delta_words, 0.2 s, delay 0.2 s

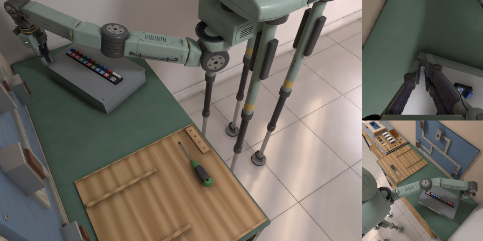R -577 829 944, 0 100 0, 35 0 94, 7. Base. Camera 923, -1 80 60, 100 1 0

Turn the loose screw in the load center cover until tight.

R right 3 away 3 cw 52 close 7
